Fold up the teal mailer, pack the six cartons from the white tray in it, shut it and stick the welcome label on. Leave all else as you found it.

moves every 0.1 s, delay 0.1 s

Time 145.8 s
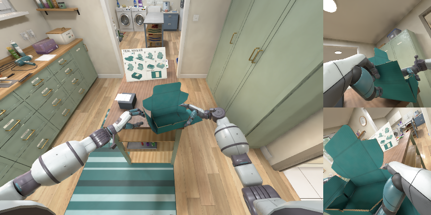C547 R531660380412540474472500596119t521473642i530649641m506646644e596645257 L467645361573555540476576440028t521466653i530417655m506418655e351614239 E500547

Rt506498499
Rt505498499
Rt504498499i499498501 L502499502501502502500i501500500
L507494506505505507500
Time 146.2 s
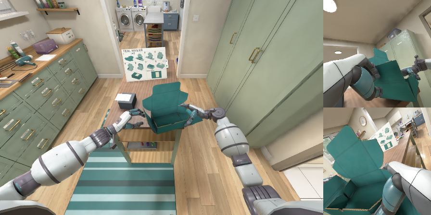C547 R531660380412539474472500596119t524472642i530648642m506646644e596645257 L467645361573555540476576440028t521466653i530417655m506418655e350613240 E500547

Rt503499499 L510490510509508511500
Rt502499499 L511488511510510512500
Ri500499500 L511489511509510513500i500499500
L511488511509510513500
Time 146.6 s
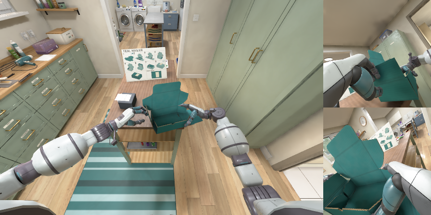C547 R531660380412539474472500596119t523471642i529647642m506646644e596645257 L471642364570560539458578453028t521466653i530418655m506418655e347604254 E500547

Rt503500500 L511489510509509513500i499499500
Rt503500500 L510491509510508513500i499498500
Rt502500500i501500501 L509495508510508513500
L509499508511507513500
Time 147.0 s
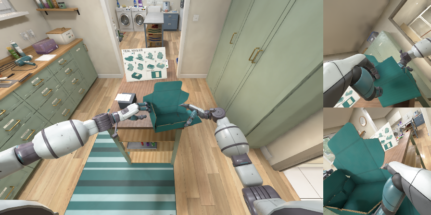C547 R531660380412539475472500596119t524471642i529647642m506646644e596645257 L476639368562567541439574471028t521466653i530419654m506418655e345593267 E500547

L509502507512506513500i500498501
Rt499500500 L509504506512505513500
L507503505510504511500i500497501
L505501503505503506500
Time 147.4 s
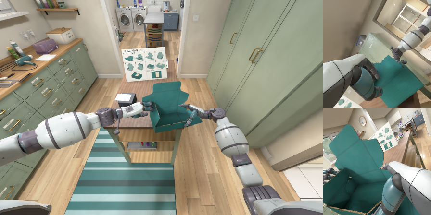C547 R531660380412539475472500596119t524471642i530648642m506646644e596645257 L479640371553570548425565489027t521466653i529420654m506418655e346587275 E500547

Rt499500500 L502500501501501502500i501495501
Rt498500500
Ri500498500
L502501501501501502500i500495501
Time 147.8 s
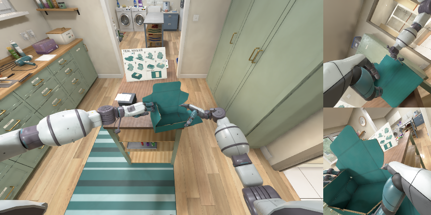C547 R531660381412539475473500596119t522470642i530648642m506646644e596645257 L479640372551570549422563492028t521467653i530419654m506418655e346586276 E500547

L503504504504502506500i500494501
R499500500i501499501 L504505507507503510500
L504506509509504512500
L504506509509503513500
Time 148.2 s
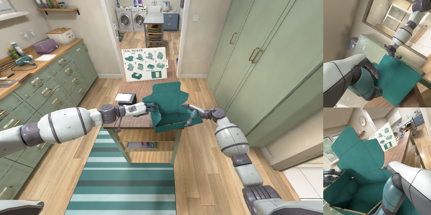C547 R531660381412539475473500596119t522470642i530648641m506646644e596645257 L480641374546571553416555499028t521467653i530417654m506418655e347580282 E500547

Rt499501501 L505509507508501513500
L505511504508499512500
L506514502509496511500i500499501
Ri501497502 L505513500508494510500i500501500
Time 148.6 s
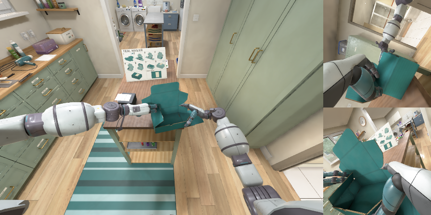C547 R531660381412539475473500596119t521470642i530648641m506646644e596645257 L481645376535571562408539506031t521467653i530413655m506418655e350574289 E500547

L503508500i500503500
Li500504500
Rt500501500i500498501 Li500504500
Li500504499
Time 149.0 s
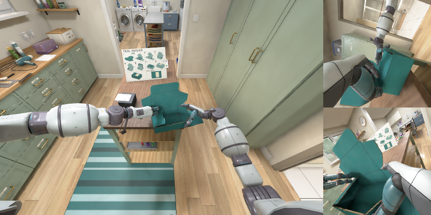C547 R531660380412539475473500596119t521470642i531647642m506646644e596645257 L482648377527569567406533504030t521467653i530414656m506418655e351572292 E500547

Rt501501500
Ri500499500 Li501503499
Ri499500500 Li501503499
hold
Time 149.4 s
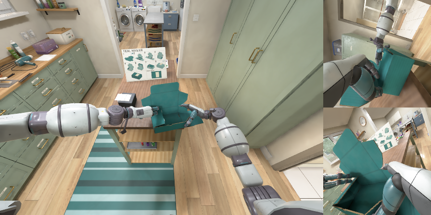C547 R531660380412539475472500596119t521470642i530646642m506646644e596645257 L482648377527569567406533504029t521467653i530417655m506418655e351572292 E500547

hold
hold
L504510500503498506500e508488516
L508519501506495512500e517482529
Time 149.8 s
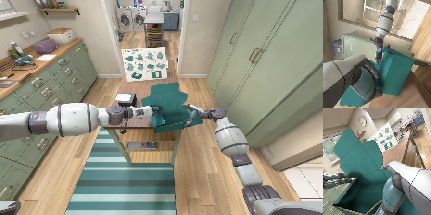C547 R531660380412540475472500596119t521470642i530647642m506646644e596645257 L482648377526569568405532503028t521467653i530418654m506418655e352571294 E500547

L510522499507492513500i500501500e522484533
L507523496506491513500t500501500i500499500m500499500
Rt500500501i500501500 L502525495504491511500
L499524497502493508500i500499500
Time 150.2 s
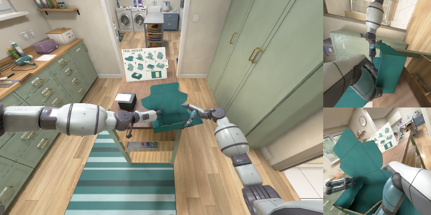C547 R531660380412539474472500596119t522470642i530647642m506646644e596645257 L484657376507565576401515496030t521468653i530417654m506417655e360567305 E500547

L498516499501496505500t501500500
hold
hold
Rt500500499
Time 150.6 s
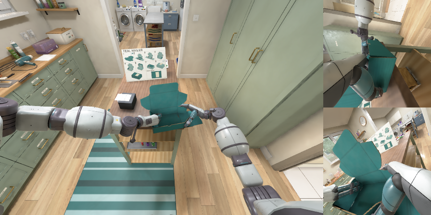C547 R531660380412540474472500596119t521470642i530648642m506646644e596645257 L483662376499563577401510491032t521468653i530416655m506417655e362569306 E500547

hold
Lt500499500
R498501498500502500500
R496501496500504500500t500499500
R495501494500505500500 Lt500498499
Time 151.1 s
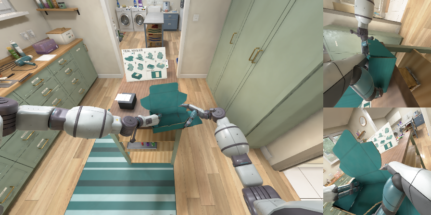C547 R530660380411540476474500597119t521470642i530648642m506646644e596645255 L483662376499564577401510491032t521469654i530416655m506417655e362569306 E500547

R495501494500505500500i500498501 Li500502500
R495501496t500504502i500496502m500499500 Lt501497499
R496501498t501506503i500495503m500498501
R497501499i500496502 Lt501495500
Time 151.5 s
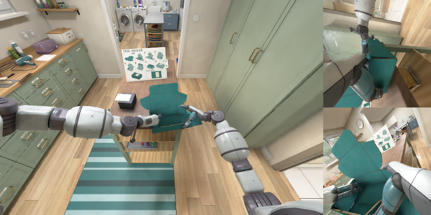C547 R529660379410540481479500598119t521469642i530647643m506646644e596647251 L483662376499564577401510491033t521470653i530417655m506417655e362569307 E500547

R497502500499500500500
Lt501493499
R497501500t500504502
R497501499500500500500 Lt501492499i500501500
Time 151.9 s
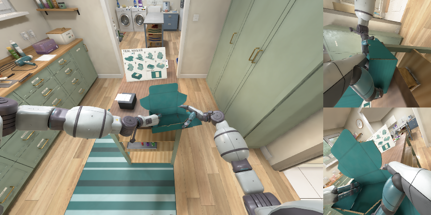C547 R529660379410539481479500598119t521471643i530645644m506645645e595647251 L483662376499564577401510491033t521471654i530417655m506417655e362569306 E500547

Lt502492499
Rt501504501i500497501
R498501500 Lt502491499
Rt501503501 Lt502491498
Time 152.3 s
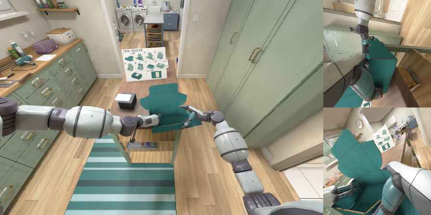C547 R528660378410539481480500598119t521473643i530645643m506645645e595647251 L483662376499564577401510491033t521470654i530417655m506417655e362569306 E500547

Rm500499500 Lt502491498i500501500
Rt500503502i500497502 Lt502491498
Rt500504502i500496502 Lt502491498
Rt500505502m500499500 Lt502490498i500501499
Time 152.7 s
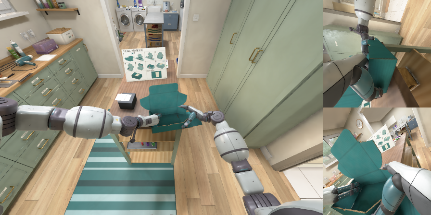C547 R528660378410539481480500598119t521474644i530644644m506644645e595647251 L483662376499564577401509491032t521469653i530416655m506417655e362569306 E500547

Rt501507503i500495503m500498501
Rt501507503
Rt501508503i500495503m500498501 Lt503490498
Rt501509504i499494503m500498501 Lt503489498
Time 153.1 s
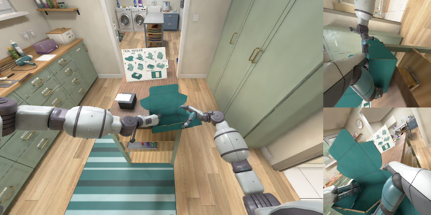C547 R528660378410539481480500598119t521475644i530642645m506642646e595647250 L483662376499564577401509490032t521469653i530416654m506417655e362569306 E500547

Rt501510504i499494502m500498501
Rt501511504i500494502m500498501
Rt501512504i500494502m500498501 Lt502493499i500499500m500501500
Ri500494503m500498501 L501500500t501492499i500503500m500503499
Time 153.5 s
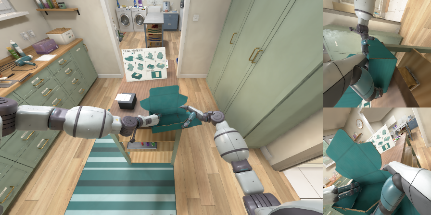C547 R529660378410539481479500598119t521477645i530640646m506640647e595647251 L483662376499564577401509490032t521469653i530416654m506417655e362568306 E500547

Rt501512504i500493503 L499500500t501487497i500507498m500505498
Rt501513504i500492503m500497501 L498500502500501499500t502479495i500513497m500506498
R498501502500501500500t501512504 L498500503500502499500t503473492i500516495m500507497
R499501503500503500500t501510504i499493503 L498500506500504500500i500512496m500505498
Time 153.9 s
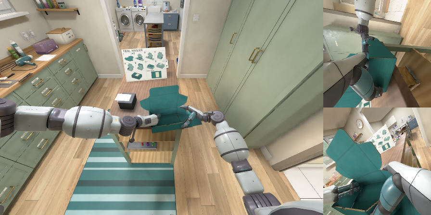C547 R529660379410539481480500598119t521478646i530640646m506639647e595647250 L482662377500564577401510492020t521464653i530423653m506423653e361569305 E500547

R498501504500504500500i499494503m500498501 L499500510500505500500t503476493i500510498m500504499
R499501506500504500500t501509503i499495502 L499500513500505500500i499510497
R499501506500505500500t501508503i500496502m500499501 L499500515500506500500i499512497m500503500e501495503
R500501507500506500500t501507502i500497501 L498500518500507500500t503477492i499514496m500504499
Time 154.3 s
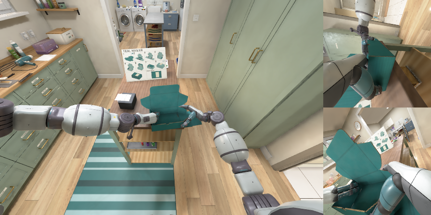C547 R529660381409539485484500599119t521477646i529640646m506639648e595647250 L481662381504564577401510498017t521461652i530421653m506426652e361568305 E500547

R501501508500507500500t501505502 L498500520500507500500m500505499
R501501507500506500500t500504501i500497501m500499500 L497500519500506500500t503477493i500515496
R501501506500506500500 L497500518500506500500
R501500506499505500500t500503501i499498501 L496500516500505501500
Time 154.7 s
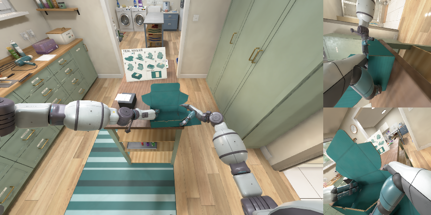C547 R529660384408539495494500600119t522478646i530641646m506640648e593649248 L481662389513563576401510509015t521459652i529421654m506426653e361569305 E500547

R501500505499504500500t499503501 L496501514500504501500
R502500504500503500500i499497502 L497500511500503500500
R502501502500502500500t499504501i500496502m499497501 L498502507500502500500
Lt502479493i500516495m500506498
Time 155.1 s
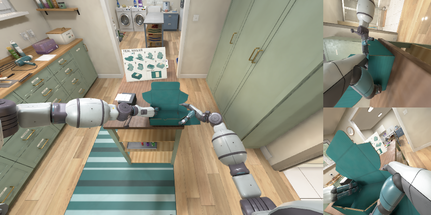C547 R529660386408539499498500600119t523478646i530641646m506640648e592649247 L481662393517564575402510514015t522459653i529421654m506426653e362571305 E500547

hold
Rt498503501m500498501
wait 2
Rt498502501 L498501502t501481493i500514495
Ri500498501 L498502502t501485495i500511497m501504498
Rm500499500 L498503502t500494498i500504499m500502499
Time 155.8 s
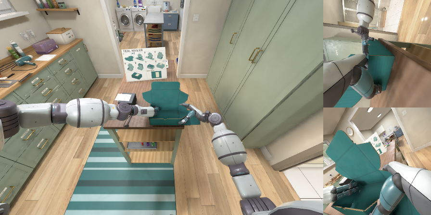C547 R529660386408539499499500600119t522477646i530640646m506640648e592649247 L481662394518563575402510514015t521460653i530421654m506427653e362571305 E500547

Rt499502500i500499501 L498503502500500501500t501500500i500499500m500499500
Lt500501500
Rt499501500 Li500499500m500499500
Rm500499500 Lt500501500m500499500
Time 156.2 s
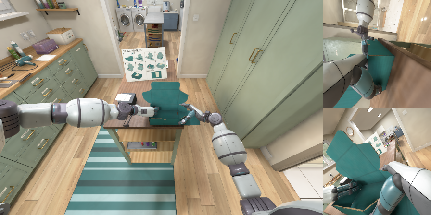C547 R529660386408539499499500600119t522478646i530642646m506640648e592649248 L480662394517563575402510514019t521461653i530419654m506425653e362571306 E500547

R500500501 L498502501t500498500i500501500m500498501
Lt501494499i500504499m500500501
Lt501489497i500508498m500502500
Lt501489497i500509498m501504499
L499501500t501485495i500512497m501506498
Rt500501501 Lt502481494i500515496m501507498
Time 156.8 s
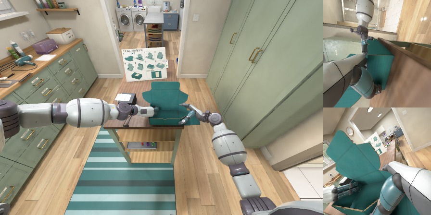C547 R529660386408539499499500600119t521477646i530641647m506640648e592649247 L480662394517564575402510514016t522458652i530419654m506424654e362571305 E500547

L498501500t502479493i500516495m500507497
Lt502478493i499517495m500507497
L498501500
L498501500
L498500500
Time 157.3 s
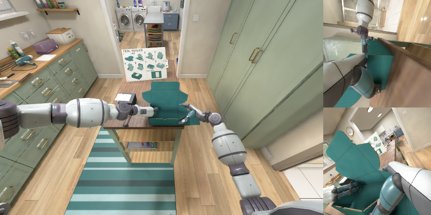C547 R529660386408539498498500600119t522476646i530640647m506640648e592649248 L480663394517564575401510514015t521457652i529419654m506424654e362571305 E500547

Rt499501500
hold
Rt500501500m499501500
hold
hold
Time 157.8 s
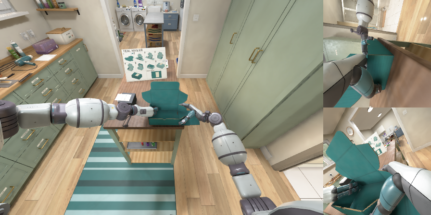C547 R529660386408539498498500600119t521476646i530640647m506640648e592649248 L479662394517564575401510514015t521457652i529419654m506424654e362571305 E500547

hold
hold
L500500499
hold
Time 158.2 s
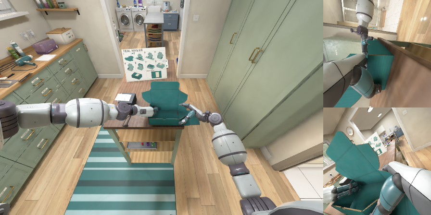C547 R529660386408539498498500600119t521477646i530640647m505641648e592649248 L479662394517564575401510514015t521457652i529419654m506424654e362571305 E500547

hold
hold
hold
hold
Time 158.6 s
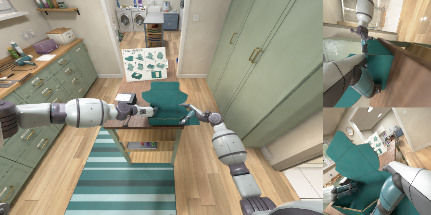C547 R529660386408539498498500600119t521476646i530640647m505641648e592649248 L479662394517564575401510514014t522457652i529421654m506425653e362571305 E500547

hold
hold
hold
hold
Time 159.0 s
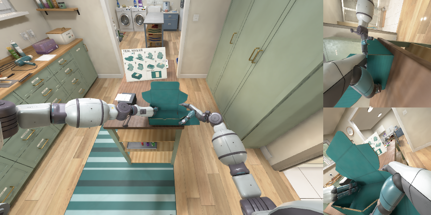C547 R529660386408539498498500600119t521476646i530640647m505641648e592649248 L479662394517564575401510514013t522457652i529421654m506425653e362571305 E500547

hold
hold
hold
L501500499495500500500t501483494i500511497
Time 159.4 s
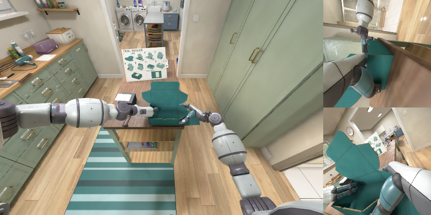C547 R529660386408539498498500600119t521476646i530640647m505641648e592649248 L479662394517564575401510514013t522457652i529421654m506425653e362571305 E500547

L501500498490500501500t500494498i500504499m500502499
L501501497488500501500t501500500i500499500m500499500
Rt500502501 L501502496488500501500t500501500
L500503494488500501500i500499500m500499500
